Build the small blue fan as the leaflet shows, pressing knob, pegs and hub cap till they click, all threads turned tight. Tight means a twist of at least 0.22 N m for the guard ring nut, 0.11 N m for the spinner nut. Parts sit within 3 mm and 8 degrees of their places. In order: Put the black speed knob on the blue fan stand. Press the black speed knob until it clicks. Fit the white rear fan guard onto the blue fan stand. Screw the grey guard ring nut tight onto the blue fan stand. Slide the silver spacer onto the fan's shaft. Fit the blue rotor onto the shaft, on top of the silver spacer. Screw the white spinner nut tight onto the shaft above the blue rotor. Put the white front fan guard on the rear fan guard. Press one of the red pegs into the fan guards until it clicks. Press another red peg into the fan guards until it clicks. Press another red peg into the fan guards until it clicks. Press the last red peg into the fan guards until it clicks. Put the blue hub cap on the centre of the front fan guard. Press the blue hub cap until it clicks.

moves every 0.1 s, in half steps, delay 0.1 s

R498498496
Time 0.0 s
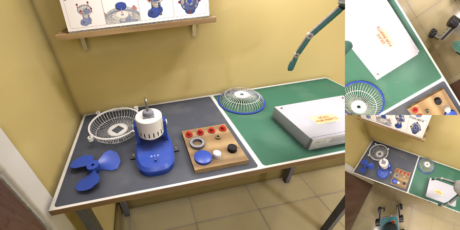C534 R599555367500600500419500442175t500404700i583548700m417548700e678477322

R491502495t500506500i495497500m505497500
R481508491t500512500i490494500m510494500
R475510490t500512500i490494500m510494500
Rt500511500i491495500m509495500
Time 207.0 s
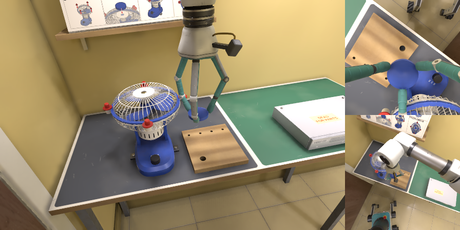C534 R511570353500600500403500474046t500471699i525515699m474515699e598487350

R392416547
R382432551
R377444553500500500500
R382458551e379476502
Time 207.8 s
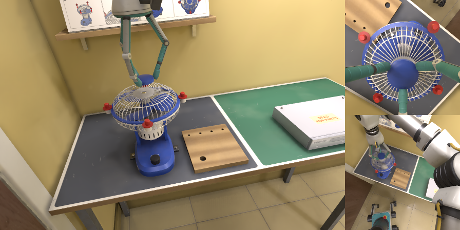C534 R476551369500600499404500473046t500471699i526516699m475516699e565479353

R494508501
hold
hold
hold
R503510496
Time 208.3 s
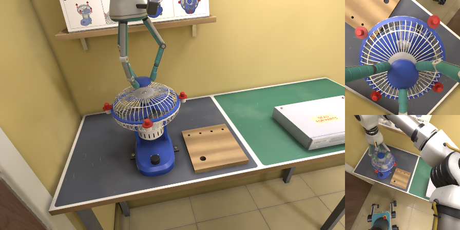C534 R475552369500600499404500473046t500471699i526516699m475516699e562480353

R503520496
R503526496
R501524497
R500524496
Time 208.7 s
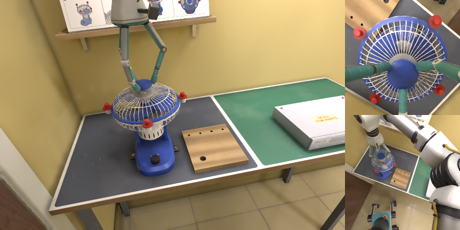C534 R475555369500600499404500473046t500471699i526516699m475516699e563481353

R500522496
R502514495
R502506495t500510497i486492496m513493496
Rt500503499i495497499m505497499
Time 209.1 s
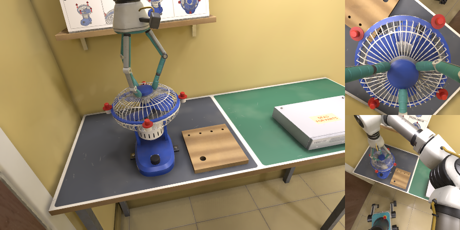C534 R475559369500600499404500473046t500471699i526516699m475516699e563483353

R502500495t500499500i501500500m499500500
Rt500499500i501500500m499501500
Rt500498500i502501500m499501500
Rt500498500i502501500m499501500
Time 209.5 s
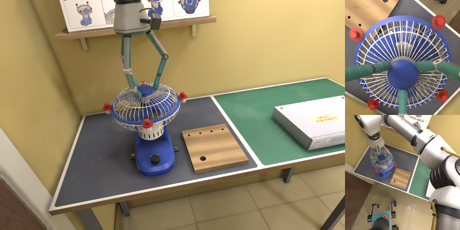C534 R476559369500600499404500473050t500470699i527517699m473517699e563483353

R501496497t500498500m499501500
R501482497
R501470497t500499500
R498470496t500499500m500499500
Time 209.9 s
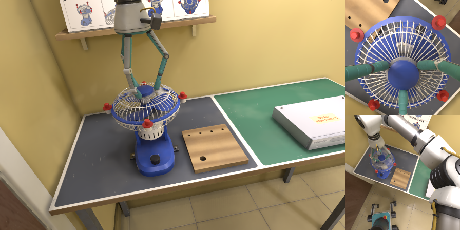C534 R476558369500600499404500473053t500468699i529518699m472518699e563483353

Ri501499500m499499500
hold
hold
hold
Rt500504500i495497500m504498500
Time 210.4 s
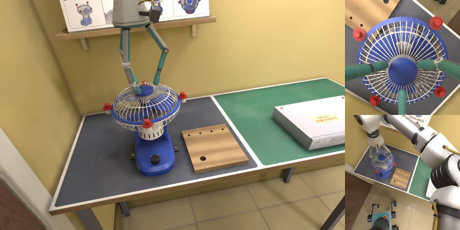C534 R476555369500600499404500473054t500467699i529517699m471517699e563482353

R499498498502498499500t500510500i490495500m509495500
R497500499t500502500i496498499m504498500
R496502497t500507499i490495498m510494498
R498508496t500503500i497498500m502499500
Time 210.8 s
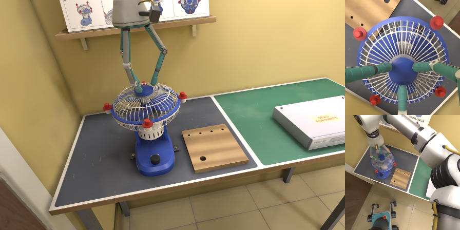C534 R476556369500600500404500473040t500473699i522513699m477513699e563482353

R498518496m502499501
R501524497i500499500m501500500
R501530497t500506499i492495498m509495498
R502530499t500511497i485492496m516491495
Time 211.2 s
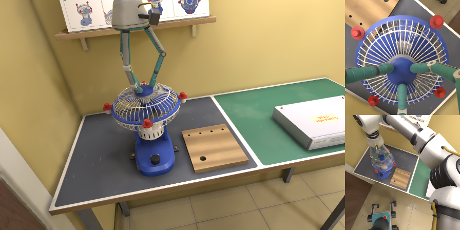C534 R475557369500600500404500473032t500477699i519510698m480511699e563482353

R502526499t500513496i483491495m518491495
R502506499t500508498i489495498m512494497
R502486499t500497500i501501500m500501500
R502482499t500489502i509506502m491506502
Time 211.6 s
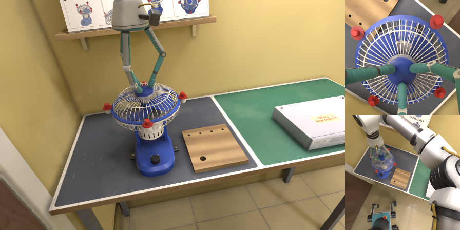C534 R475557369500600500404500473025t500481697i517509698m484509697e562482352

Rt500485502i514508502m486508502
Rt500492501i509505501m491505501
hold
hold
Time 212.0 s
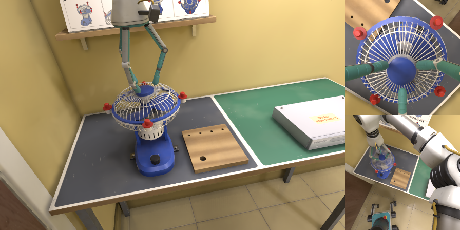C534 R475555369500600500404500473052t500467699i528516699m473516699e563481353

Rt500501500
Rt500496500i504502500m496502500
hold
hold
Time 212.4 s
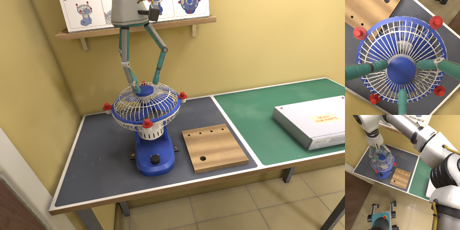C534 R475555369500600500404500473056t500465699i530517699m470517699e563481353

hold
R501502497
R502510499
R502518499503500501500
R502522499
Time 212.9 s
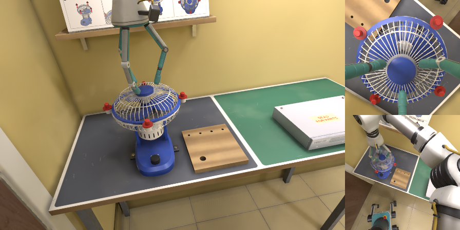C534 R475555369500600500404500473060t500463699i532518699m469518699e563482353

R501518497
R499512498500500500500
R499504498
hold
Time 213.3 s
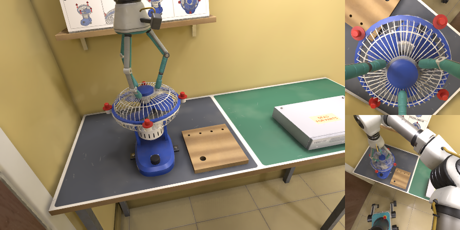C534 R476559370500600501404500473060t500463699i532518699m469518699e563483353

Rt500505500i496498500m504498500
hold
Rt500505500i496498500
Rt500505500i496498500m504498500
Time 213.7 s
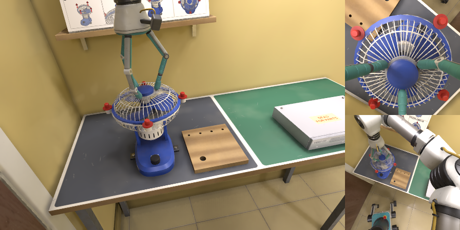C534 R476559370500600500404500473053t500467699i529517699m471516699e563483353

Rt500505500i496498500m504498500
Rt500499500i500500501m499500500
Rt500505499i494496499m506496499
Rt500510497i487492496m513492496
Rt500515496i482490494m518490495
hold
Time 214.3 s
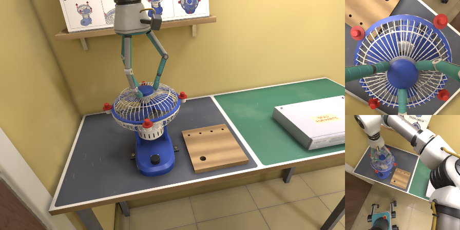C534 R476559370500600500404500473047t500471699i526515699m474515699e563483353

Rt500513497i483490495
Rm517490495
hold
hold
R498494496
R498490496
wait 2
R498494496
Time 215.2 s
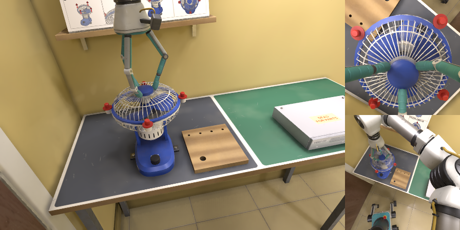C534 R476559370500600500404500473046t500471699i526515699m474515699e563483353

R498498496t500509498i487492497m513493497
Rt500503499i496497499m504498499
Rt500499500i501500500m499500500
Rt500499500i501501500m499501500
Rt500499500i501501500m499501500
Rt500498500i502501500m498501500
Rt500497500i502501500m497501500
Rm498501500
Rt500498500i501501500
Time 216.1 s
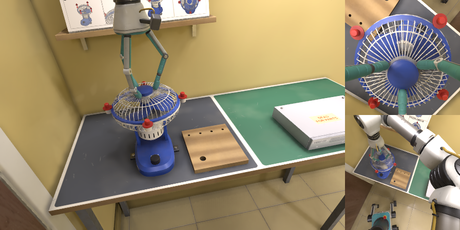C534 R475559370500600500404500473053t500468699i529517699m471517699e563483353

Rt500498500
R500494496
R500476496i501500500
R502454490t500497500i503501500m497502500
R511432473t500491500i508504500m492505500
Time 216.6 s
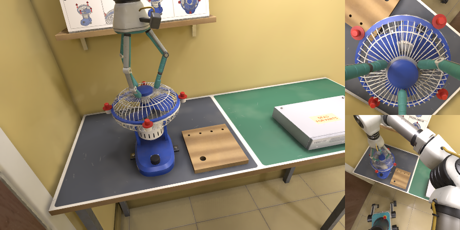C534 R475557370500600500404500473057t500465699i530518699m470517699e563483353

R523418450t500489500i509505500m490506500
R531408430i507504500
R537404419m497502500
R534416427
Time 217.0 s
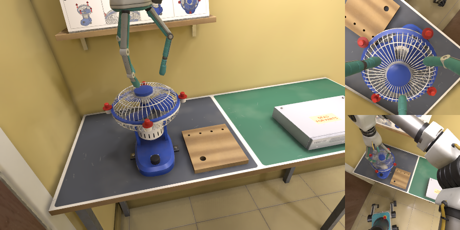C534 R478547364500600501404500473078t500454699i539522699m461523699e567478353

R527432439497500499500
R518458463
hold
hold
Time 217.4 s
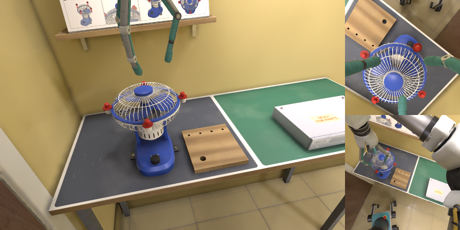C534 R483535354499600500404500473080t500454699i540523699m460523699e571473353

R500496496
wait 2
R491514513t500505500i496498500m504497500
R481534531
R470558554t500505500i496498500m504498500
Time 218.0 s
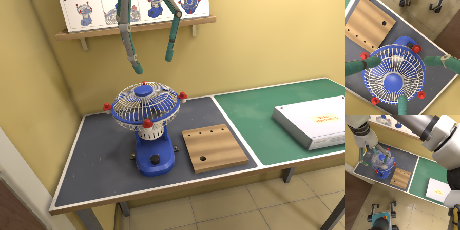C534 R483535354500600500404500473078t500455699i539523699m461523699e571473353

R463574568t500505500i496497500m504498500
R463578571502498499500i495497499m505497499
R468578564t500501500i499499500m501499500
R478570542t500502500i496498500m503498500
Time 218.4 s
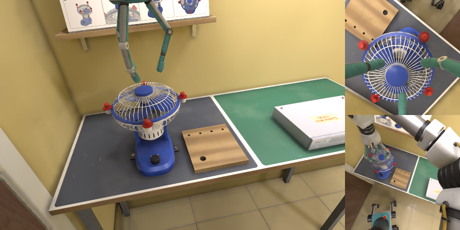C534 R478545363500600499404500473064t500462699i533519699m467519699e566478353

R488562521t500500501i500500501m500500501
R494548507
R498536501
R499522498
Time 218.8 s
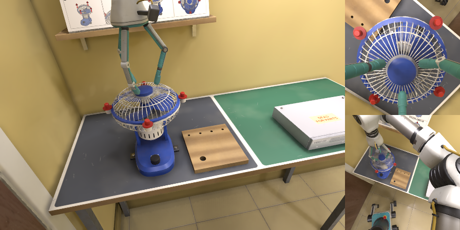C534 R475555369501600500404501472061t500462700i532518700m468518699e562482352

hold
hold
Rt500504500i497498500m503499500
Rt500506500i495497500m505498500
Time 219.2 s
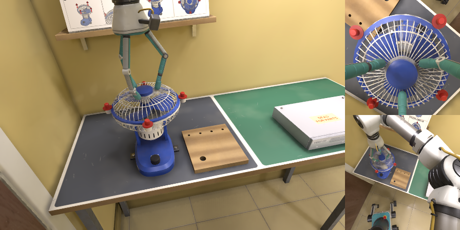C534 R475559369500600500404500472062t500462700i532518700m467519700e562484352

Rt500506500m505497500
Rt500506500i495497500m505497500
Rt500506500i495497500m505497500
Rt500501500i495497500m501499500
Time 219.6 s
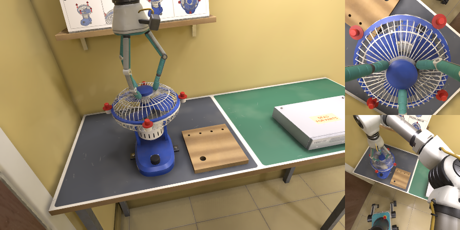C534 R475559369500600500404500472051t500468700i528516700m472516700e562484352

Rt500503499i497498499m503498499
Rt500508498i492495498m508495498
Rt500511497i489494496m512493496
Ri489494497m512493497
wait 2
R502498495m511493497
R503498492t500507499i492495498m508495498
Rt500502500i497498500m503498500
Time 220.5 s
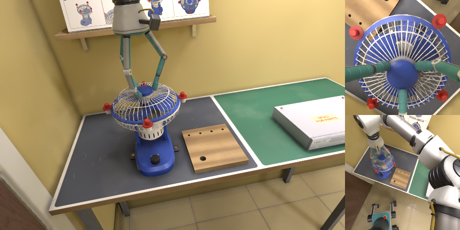C534 R475559369500600500404500472047t500471699i525515699m474516699e562484352

Rt500499500i501500500m499500500
Rt500499500i501501500m499501500
Rt500498500i502501500m499501500
Rt500498500i502501500m498501500
Rt500497500i503502500m497502500
hold
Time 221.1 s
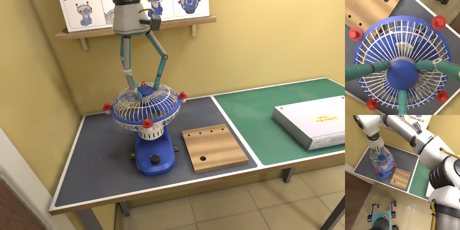C534 R475559369500600500404500472052t500468700i527516700m472517700e563484352

hold
Rm499501500
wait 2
R499496498t500494500i505502500m496502500
R499492498t500489500i510505500m491505500
R499476498t500489500
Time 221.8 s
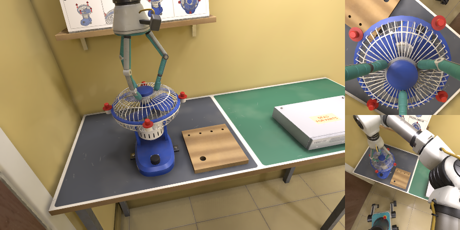C534 R475559369500600500404500472059t500464700i531518700m468519700e563484352

R500454496m495502500
R508432479e512466503
R518414458i501501500
R530406433
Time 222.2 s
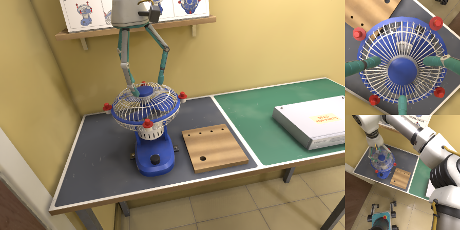C534 R476554368500600500404500472079t500454700i539522700m460523700e563481353

R539404418
R537418423
R529434435
R519458460
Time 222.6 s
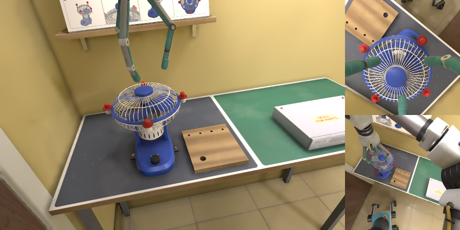C534 R481540358500600501404500472079t500454700i540523700m460523700e569475353

hold
hold
R500496496
hold
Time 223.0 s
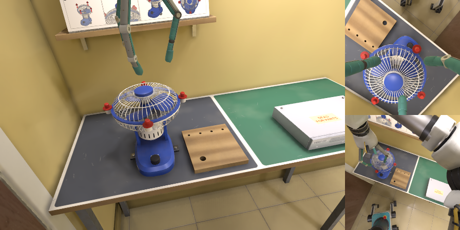C534 R483535353500600500404500472079t500454700i540523700m460523700e571473353

hold
hold
hold
hold
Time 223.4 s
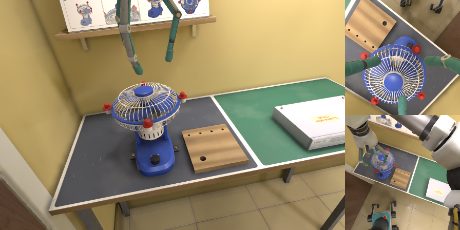C534 R483535353500600500404500472079t500454700i540523700m460523700e571473353

hold
hold
hold
hold
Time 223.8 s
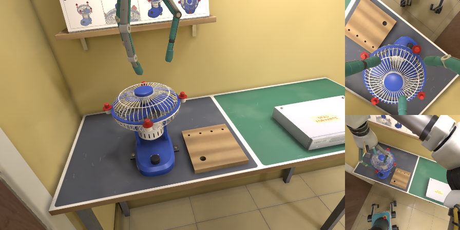C534 R483535353500600500404500472079t500454700i540523700m460523700e571473353

done
